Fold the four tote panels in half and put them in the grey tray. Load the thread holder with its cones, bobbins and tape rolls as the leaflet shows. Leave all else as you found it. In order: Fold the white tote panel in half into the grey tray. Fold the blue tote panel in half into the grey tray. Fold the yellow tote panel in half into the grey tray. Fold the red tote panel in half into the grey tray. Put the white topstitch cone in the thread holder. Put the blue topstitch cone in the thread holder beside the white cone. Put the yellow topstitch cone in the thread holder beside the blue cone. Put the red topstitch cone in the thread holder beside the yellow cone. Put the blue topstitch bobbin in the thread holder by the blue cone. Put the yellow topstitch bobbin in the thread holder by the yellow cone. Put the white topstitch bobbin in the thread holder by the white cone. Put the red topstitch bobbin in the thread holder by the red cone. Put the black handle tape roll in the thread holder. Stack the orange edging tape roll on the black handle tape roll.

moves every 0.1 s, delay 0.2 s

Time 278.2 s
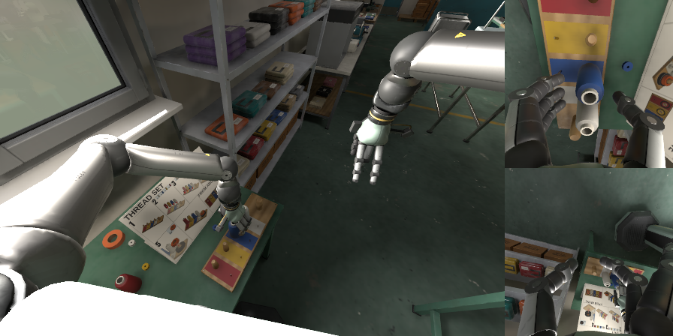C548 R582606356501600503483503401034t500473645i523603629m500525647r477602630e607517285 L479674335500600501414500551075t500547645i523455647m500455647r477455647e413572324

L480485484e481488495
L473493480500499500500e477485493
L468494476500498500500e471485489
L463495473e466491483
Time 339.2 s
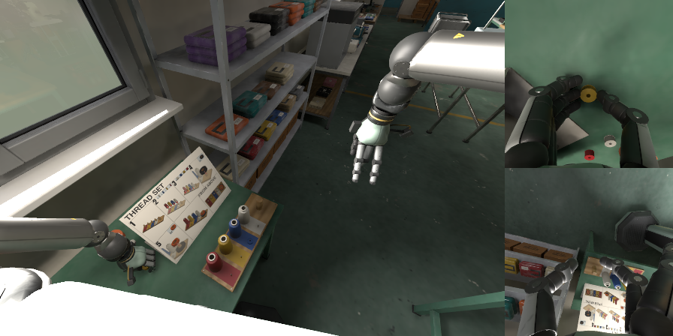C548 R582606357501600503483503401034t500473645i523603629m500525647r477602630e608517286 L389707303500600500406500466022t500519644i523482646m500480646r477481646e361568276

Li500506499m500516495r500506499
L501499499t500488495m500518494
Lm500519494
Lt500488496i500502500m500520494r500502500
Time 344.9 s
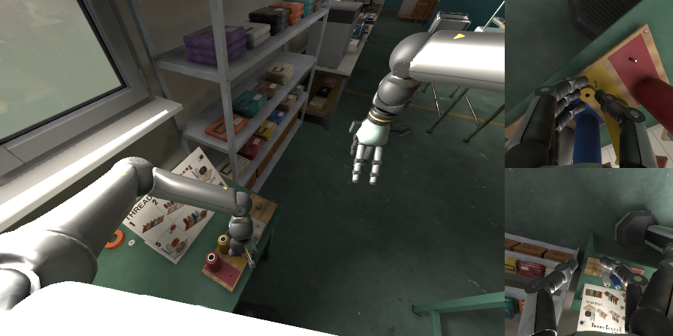C548 R582606356501600503483503401034t500473645i523603629m500525647r477602630e607517286 L488694311499600499406499467019t500518645i523490645m500480648r477490645e424589321

L495502496
L497503497
hold
L499500499
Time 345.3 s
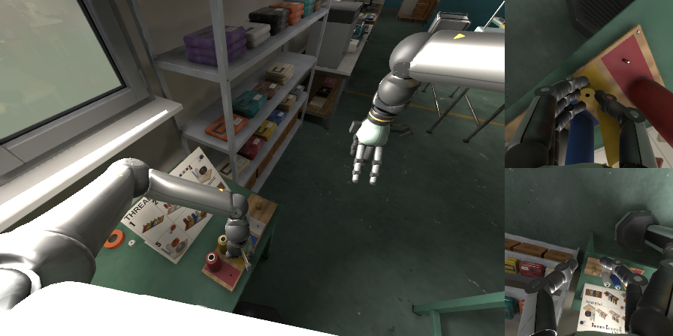C548 R582606356501600503483503401034t500473645i523603629m500525647r477602630e608517286 L486695310499600499406499467019t500518645i523490645m500480648r477490645e422590321

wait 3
L500500498
hold
L500502499
L500503499
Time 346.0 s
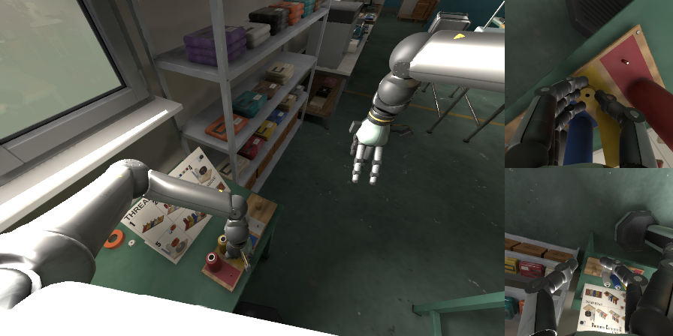C548 R582606356501600503483503401034t500473645i523603629m500525647r477602630e607517286 L486696309499600499406499467019t500518645i523490645m500480648r477490645e422590320

L500503499
L499503499
L499503499
L499503499
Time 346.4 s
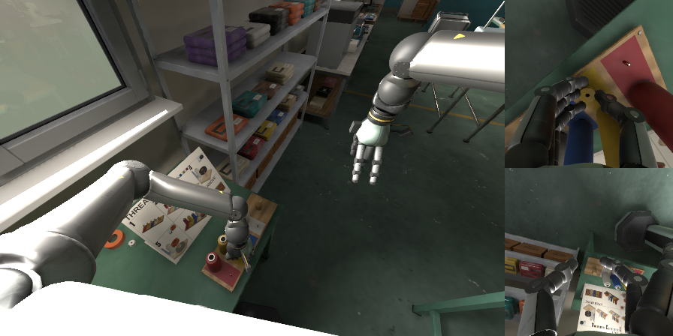C548 R582606356501600503483503401034t500473645i523603629m500525647r477602630e607517286 L486697309499600499406499467019t500518645i523490645m500480648r477490645e422591320

L500503499
L500503499
L500502499
L499502499
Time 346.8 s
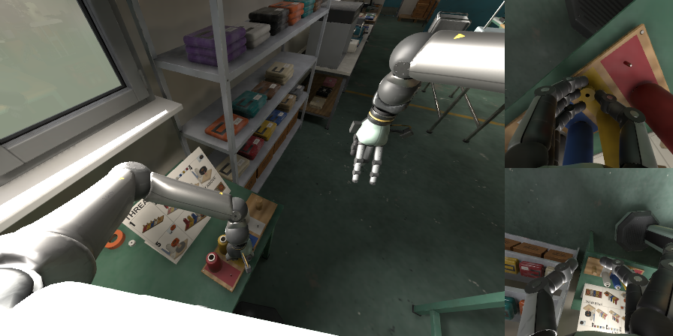C548 R582606356501600503483503401034t500473645i523603629m500525647r477602630e607517286 L486699309499600499406499467019t500518645i523490645m500480648r477490645e423592320

L499503499
L499503499
L500503499
L500503499
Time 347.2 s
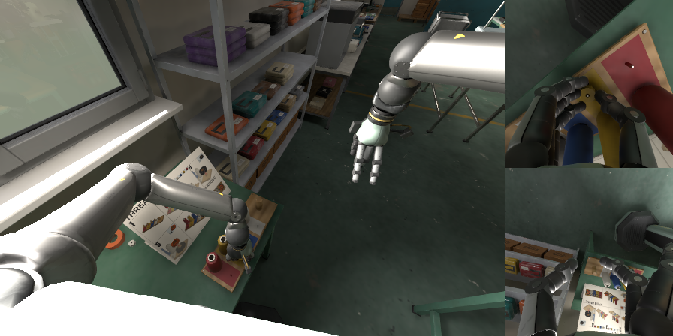C548 R582606356501600503483503401034t500473645i523603629m500525647r477602630e607517286 L486700309499600499406499467019t500518645i523490645m500480647r477490645e423592319

L500503499
L499503499
hold
L499499499
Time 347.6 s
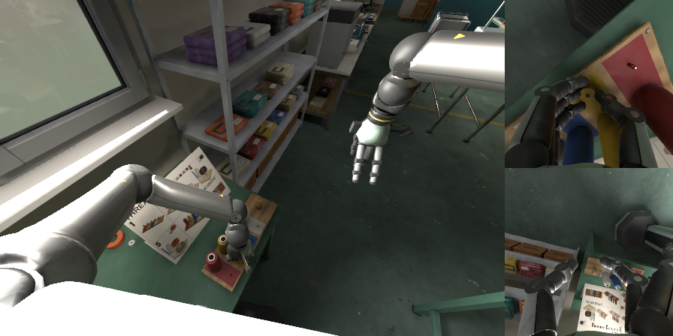C548 R582606356501600503483503401034t500473645i523603629m500525647r477602630e607517286 L486702309499600499406499467019t500518645i523490645m500481647r477490645e423593319

hold
hold
hold
hold
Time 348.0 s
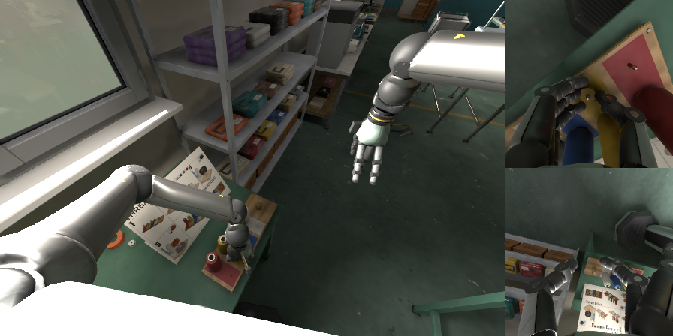C548 R582606356501600503483503401034t500473645i523603629m500525647r477602630e607517286 L486702309499600499406499467019t500518645i523490645m500481647r477490645e423593319

hold
Lm500512496
Lt500497499m500505498
Lt500501500m500499500
Li500499500r500499500
Lt500501500
Lt500501500i500498500m500499500r500498500
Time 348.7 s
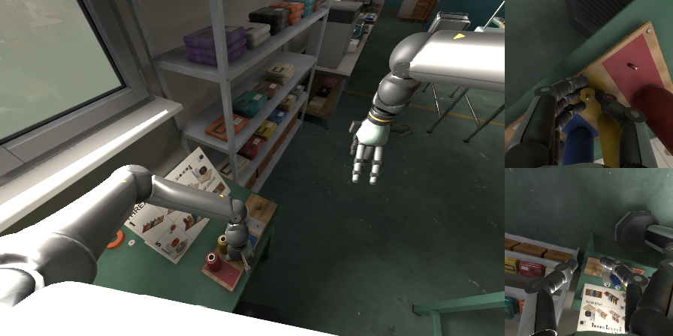C548 R582606356501600503483503401034t500473645i523603629m500525647r477602630e607517286 L486702309499600499406499467022t500519645i523490645m500479648r477490645e423593319

Lt500502500i500497500m500498500r500497500
Lt500506500i500492501m500495500r500492501
Lt500508499i500488501m500492499r500488501
Lt500509499i500486501m500492499r500487501
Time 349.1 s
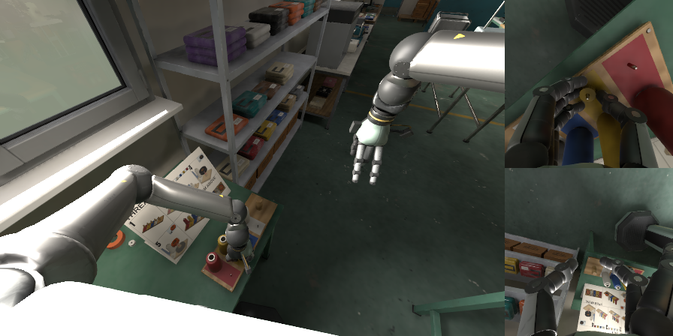C548 R582606356501600503483503401034t500473645i523603629m500525647r477602630e607517286 L486702309499600499406499467026t500521646i523487645m500477648r477486645e423593319

Lm500495499r500490501
Lt500504500m500499500
Lm500501500
hold
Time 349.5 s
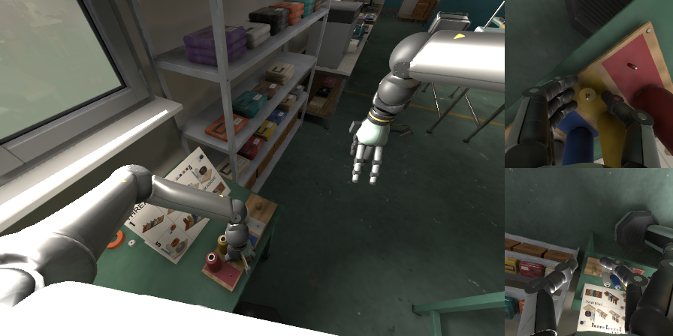C548 R582606356501600503483503401034t500473645i523603629m500525647r477602630e607517286 L486702309499600499406499467041t500529645i523473646m500471647r477473646e423593319

Lm500501500r500499500
Li500499500
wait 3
L500494499
L500487499501500499500
L500480495
L501475488
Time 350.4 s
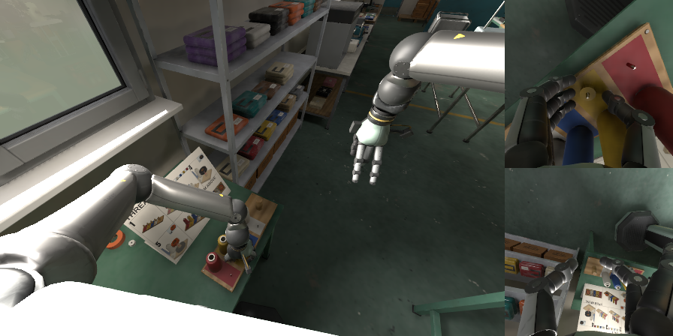C548 R582606356501600503483503401034t500473645i523603629m500525647r477602630e607517286 L486699309500600500406500467040t500530645i523472646m500471647r477472647e422592319

L497475479
L491480470
L485485466
L479489464e489499497
